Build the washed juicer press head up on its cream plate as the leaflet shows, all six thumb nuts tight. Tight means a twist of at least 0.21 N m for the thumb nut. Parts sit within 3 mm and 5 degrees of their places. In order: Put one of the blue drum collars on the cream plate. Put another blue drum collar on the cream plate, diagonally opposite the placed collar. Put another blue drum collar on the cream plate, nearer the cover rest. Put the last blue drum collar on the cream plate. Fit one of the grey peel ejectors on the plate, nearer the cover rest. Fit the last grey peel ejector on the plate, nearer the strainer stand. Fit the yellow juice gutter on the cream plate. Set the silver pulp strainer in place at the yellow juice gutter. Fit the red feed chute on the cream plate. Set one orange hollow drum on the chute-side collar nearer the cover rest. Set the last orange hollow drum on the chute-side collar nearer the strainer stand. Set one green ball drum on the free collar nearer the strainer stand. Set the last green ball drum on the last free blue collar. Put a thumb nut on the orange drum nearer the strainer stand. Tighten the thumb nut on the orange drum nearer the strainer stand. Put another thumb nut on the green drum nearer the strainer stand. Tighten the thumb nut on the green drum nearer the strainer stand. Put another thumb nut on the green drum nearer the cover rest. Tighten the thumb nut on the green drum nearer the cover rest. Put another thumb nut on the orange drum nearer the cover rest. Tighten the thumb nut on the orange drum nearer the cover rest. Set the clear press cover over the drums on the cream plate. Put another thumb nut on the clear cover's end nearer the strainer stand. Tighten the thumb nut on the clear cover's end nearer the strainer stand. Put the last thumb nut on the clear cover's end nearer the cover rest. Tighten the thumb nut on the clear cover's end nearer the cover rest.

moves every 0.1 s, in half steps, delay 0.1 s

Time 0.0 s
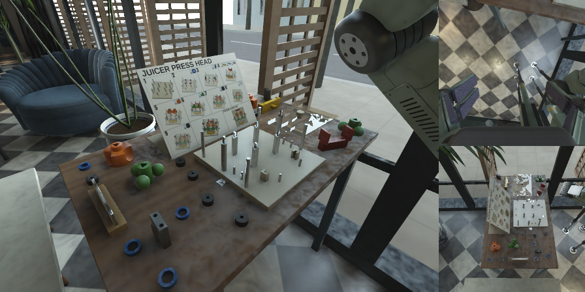C533 R550528261500600500564500577120e562511338

hold
R500494500
R500480500e500482500
R500464500e500464500
R500454500e500454500
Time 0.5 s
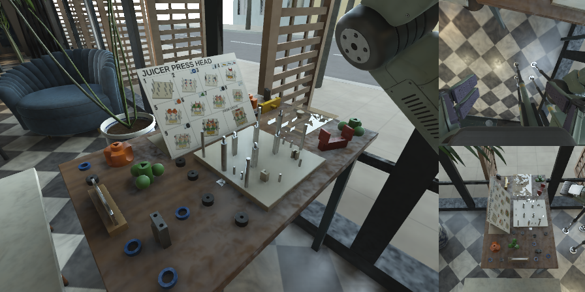C533 R550524261500600500564500577120e562510338

R500452500e499454498
R500454500e500456500
R500466500e499460503
R500484500e499478503
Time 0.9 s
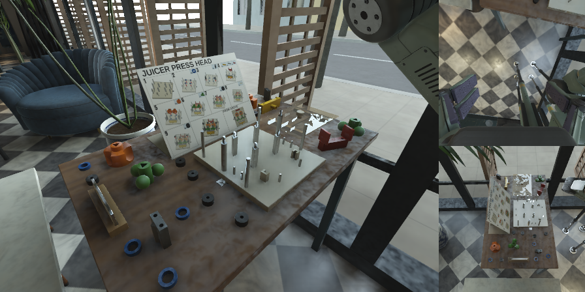C533 R550514261500600500564500577120e562500338

R500496500
hold
hold
hold
hold
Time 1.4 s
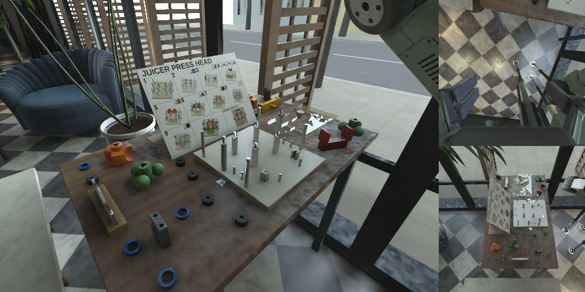C533 R550513261500600500564500577120e562497338

B504502498
B513507495
B525512491
B536517487
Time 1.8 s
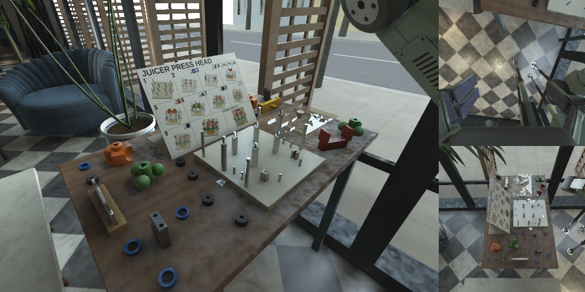C533 R546513262500600500564500576120e560497339

B545521483
B552525480
B555526479
B557527478
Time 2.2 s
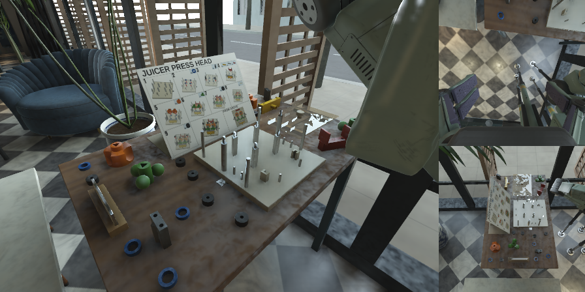C533 R525513274500600500568500573120e545497349

B558527477
B554526479
B550524481
B544521483
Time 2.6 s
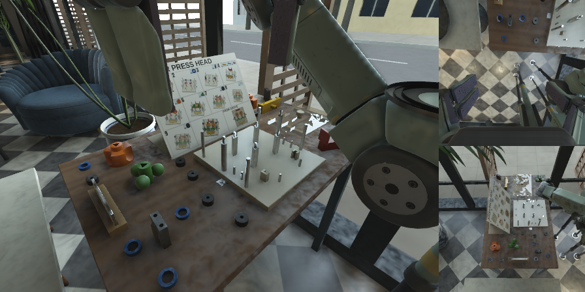C533 R501513289500600500573500568120e526497363

B535517487
B525512491
B514507494
hold
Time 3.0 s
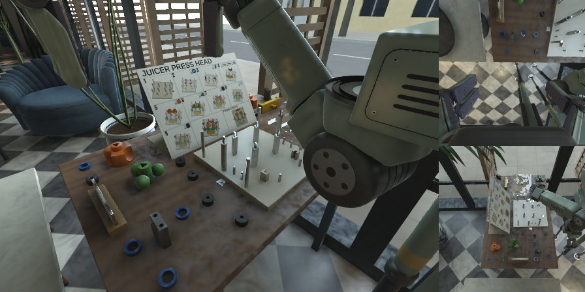C533 R487514299500600500576500566120e513497373

hold
hold
hold
hold
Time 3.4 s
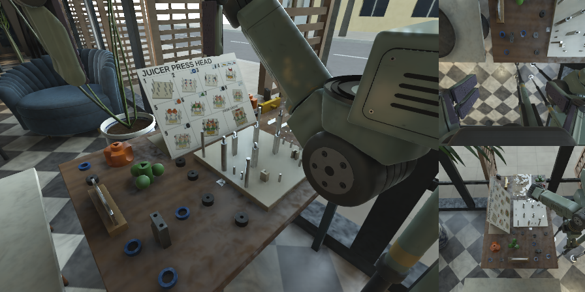C533 R488513299500600500576500565120e513497374

hold
hold
R498512505500500500460
R497526512500500500460
R495548522500500500460
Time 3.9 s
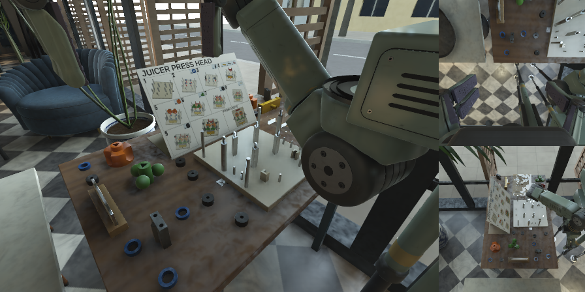C533 R487514299500600500576500565119e513497374

R493568532500500500460
R490584540500500500460
R490592544500500500460
R490594544500500500460e534554546
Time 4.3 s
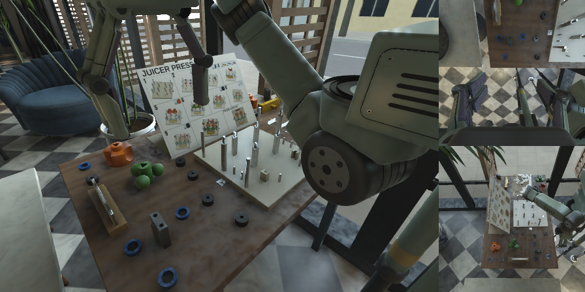C533 R486528306500600500576500565090e513508382

R489594543500500500464e552538542
R490594544e560530539
R490594544e557530533
R490594544e549538530
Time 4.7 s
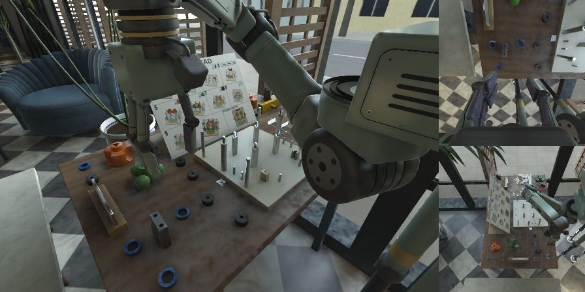C533 R483550316500600500576500565053e523518391

R491596542e553528524
R491596542e549528520
R490594544
R490588540
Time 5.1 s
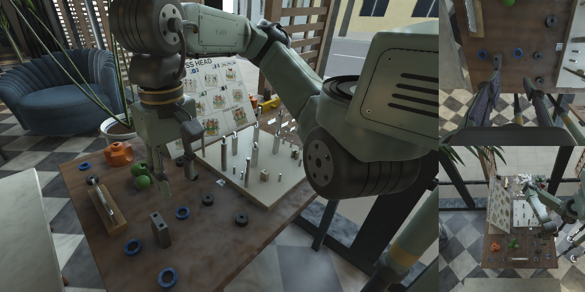C533 R481571325501600500576500565045e534525397

R492580535
R493568528
R495556522
R497546517
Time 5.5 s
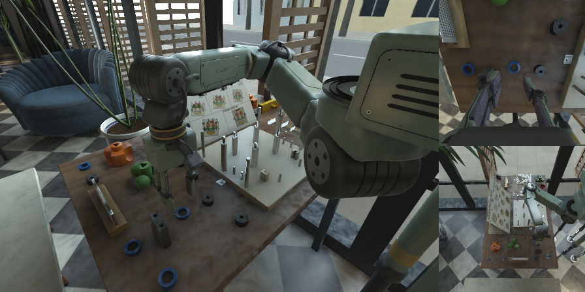C533 R479589333500600500576500565045e539536400

R497536512
R498522505
R498514501
R500506500
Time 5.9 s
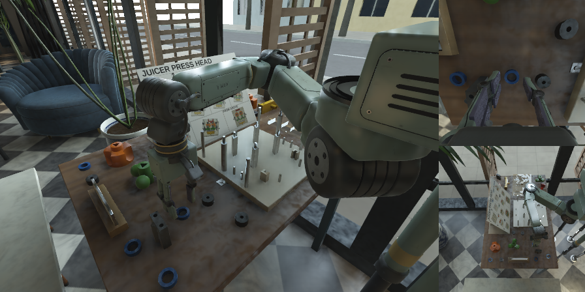C533 R479597335500600500576500565045e540540401

hold
hold
R500506500
R500514500
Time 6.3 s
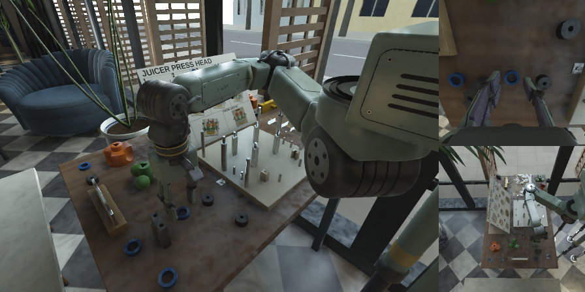C533 R479598335500600500576500565045e540541401

R502520499
R502524499
R499520498
R500512500
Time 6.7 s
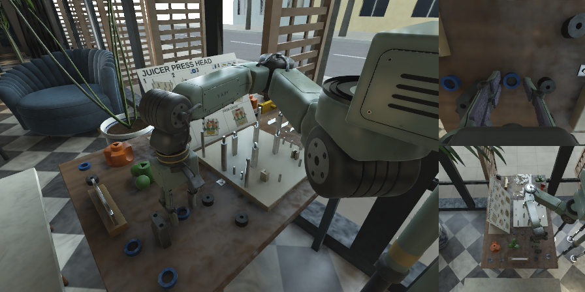C533 R479602335500600500576500565045e540542402

R500504500
hold
hold
R500500500500500500478
hold
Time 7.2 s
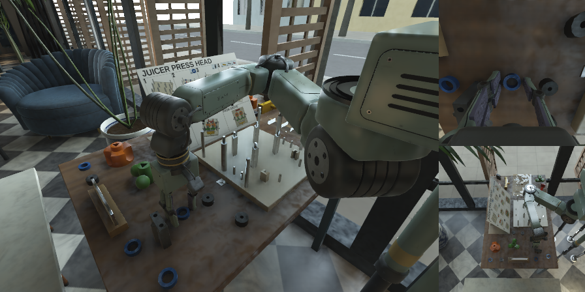C533 R479603335500600500576500565045e540543402

hold
hold
hold
hold
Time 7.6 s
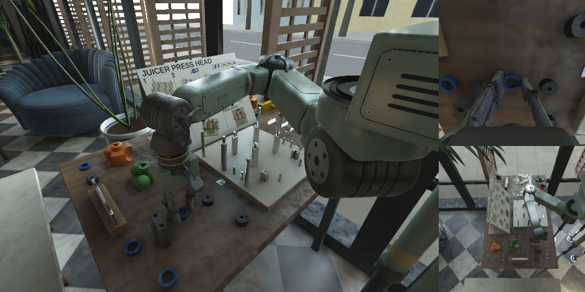C533 R479603335500600500576500565032e540543402

hold
hold
R500498500
R500492500
R500484500
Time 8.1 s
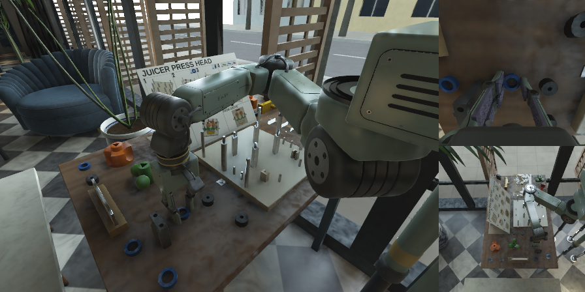C533 R479603335500600500576500565031e540543402

R500478500
R500478500
R500484500
R500490500
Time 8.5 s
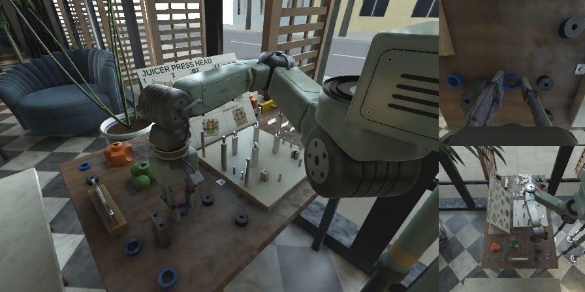C533 R479599335500600500576500565031e540541401

hold
hold
hold
R500496513
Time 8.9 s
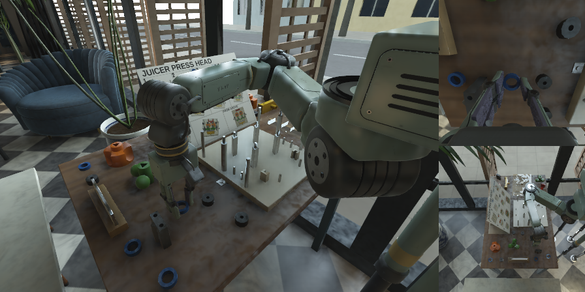C533 R479598335500600500576500565031e540540401

R500488529
R501478550
R503470573
R508462589
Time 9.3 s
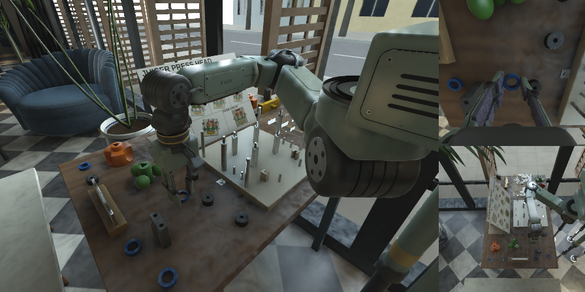C533 R479594343500600500576500565031e546540402

R513460595
R522458596
R534456594e583464484
R547456588e591458478
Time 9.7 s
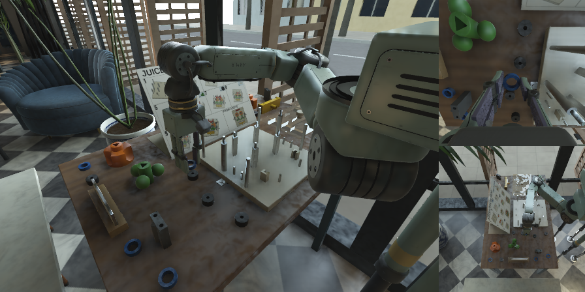C533 R483585364500600499576501565031e562540401

R556460578e588458471
R563466566e585462465
R566468558e579478466
R566472547e575486466
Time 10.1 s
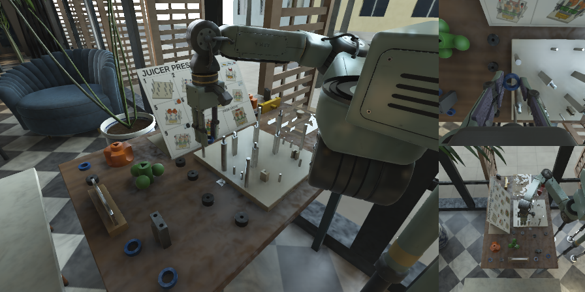C533 R495577380500600500576501565031e582531395

R562480540e568474460
R557486533e558478463
R553492529
R538508520
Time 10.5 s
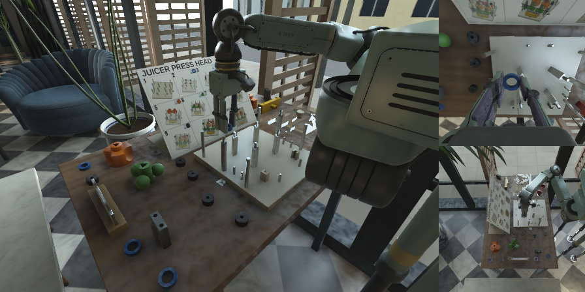C533 R509573388500600500576500565031e597527387

R523524512
R509528505
R503524501
R500518500
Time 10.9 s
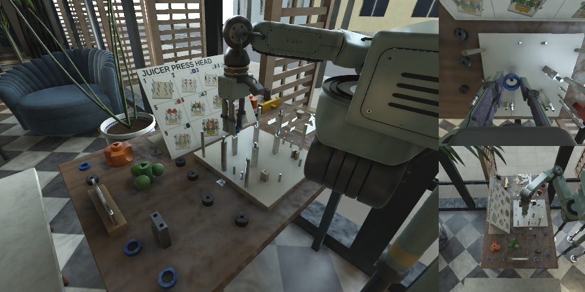C533 R513577391500600500576500565031e602531384

R500512500
R500506500
R500504500
hold
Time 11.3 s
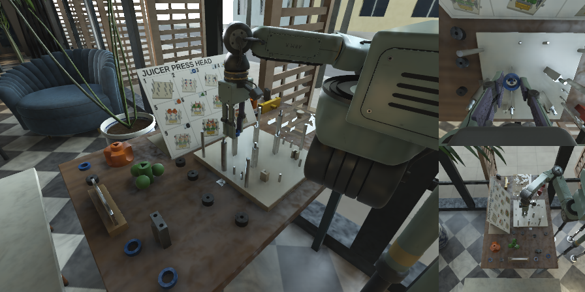C533 R513579391500600500576500565031e602532385

R500502500
hold
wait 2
R500504500
R500508500
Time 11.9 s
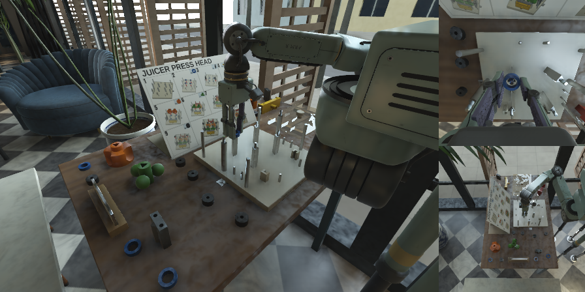C533 R513580391500600500576500565031e602533385

R500510500
R500510500
R500510500
R500508500
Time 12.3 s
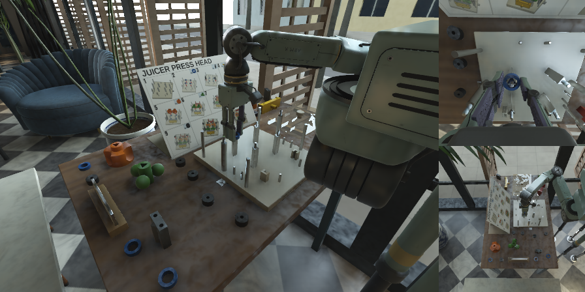C533 R513582391500600500576500565031e603533385

R500506500
hold
hold
hold
R499508498
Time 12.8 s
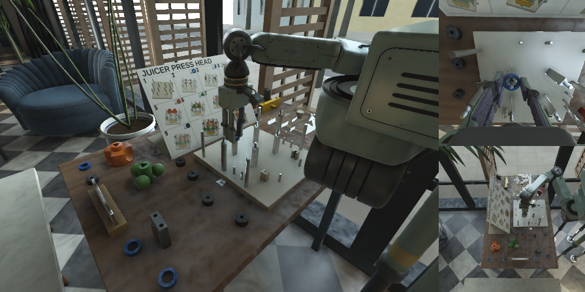C533 R513583391500600500576500565031e603534385

R499518498
R500532500
R500544500
R500548500
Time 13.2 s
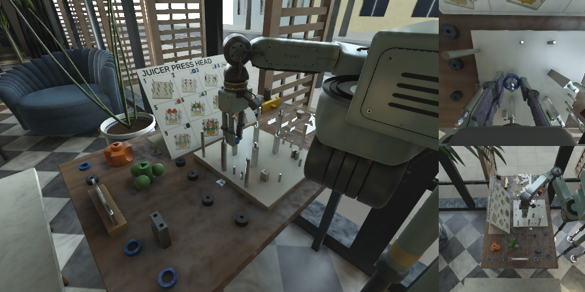C533 R513587391500600500576500565031e603536385

R500544500
R500534500
R500524500
R500516500
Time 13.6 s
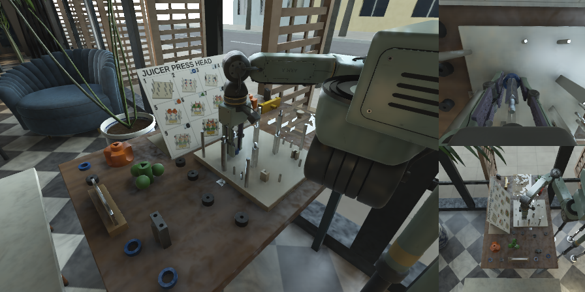C533 R513596391500600500576500565031e603541386

R500508500
hold
hold
R500504500500500500517
hold
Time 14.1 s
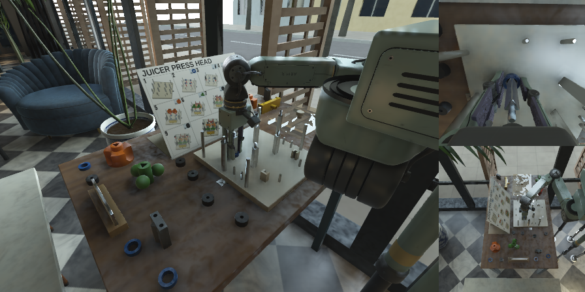C533 R513598391500600500576500565031e603542386

hold
R500502500
hold
hold
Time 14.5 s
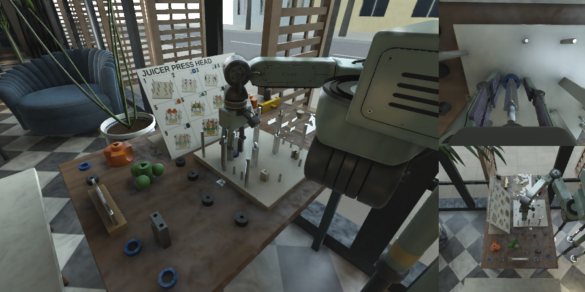C533 R513599391500600500576500565048e604542386

hold
hold
R500488500
R500472500500500500497
R500446500
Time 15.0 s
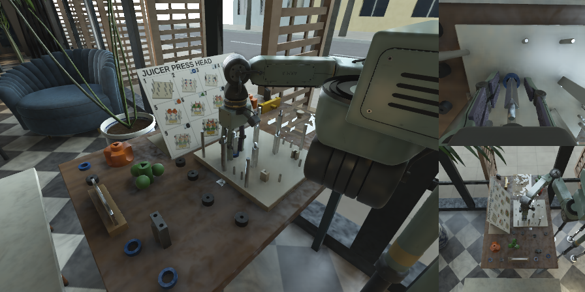C533 R513597391500600500576500565048e603541386

R500426500
R500416500
R497420499
R486436493500504500500
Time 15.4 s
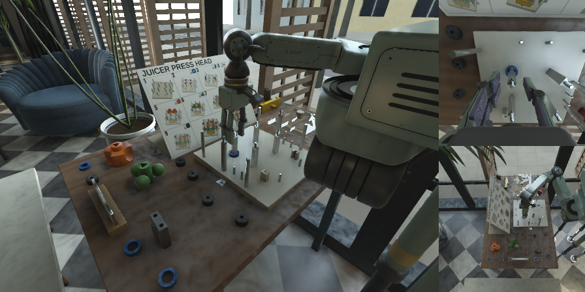C533 R513581391500600500576500565045e603534385

R472460482499510498500
R447476467499518498500e449456519
R426488455500526500500e429452524
R415496444500530500500e415452526
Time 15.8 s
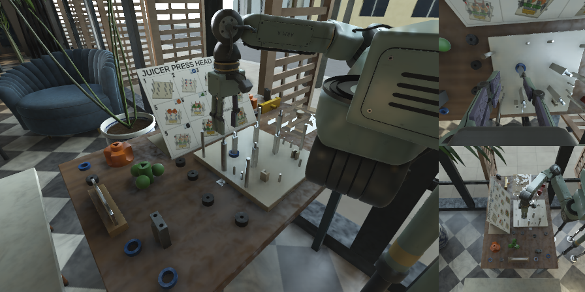C533 R505573385500600500582500557045e596526387

R413502441500532500500e409456522
R416506437501532502500e406480525
R418506432501532502500e401498528
R425508427499532503500e397508525
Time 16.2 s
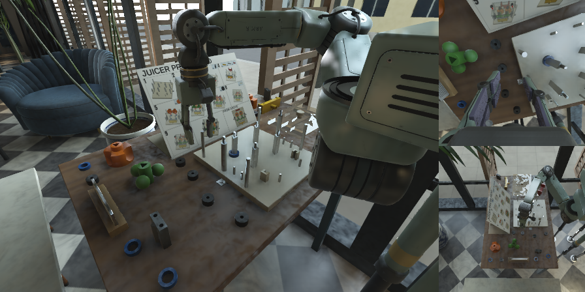C533 R486573372501600501593499536045e576517392

R428512421499532503500e399510520
R437514416498532501500e398514514
R443514414498532501500e400512506
R450514411501532502500e403502496
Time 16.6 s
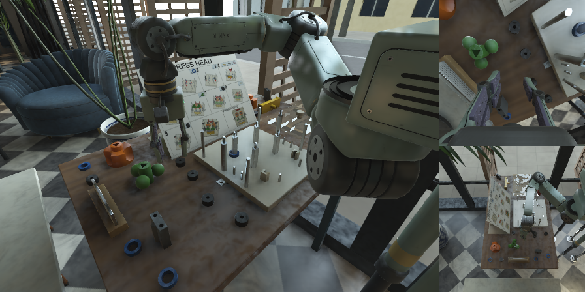C533 R471576354501600500599499512045e553519397

R456516408501532502500e402512492
R460518404499532503500e405508484
R465520404498532501500e410498475
R468524402498532501500e404514474
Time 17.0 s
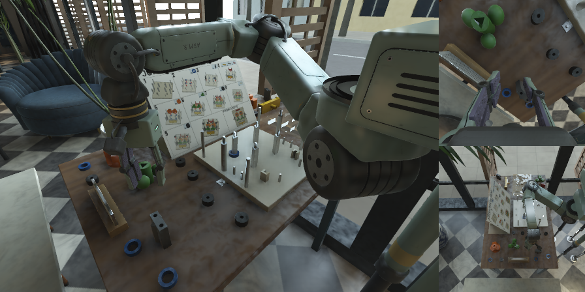C533 R462579334500600501599500488045e531520395

R474526409498528501500e410520471
R481530425498522501500
R487534447499516503500
R494542472499508503500
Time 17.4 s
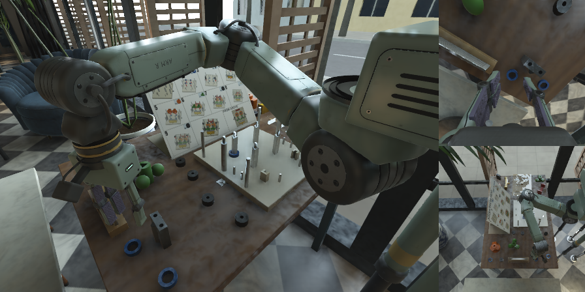C533 R456585316501600500595499470045e512522388

R498550490
R500544500
R501530502500500500500
R500518500
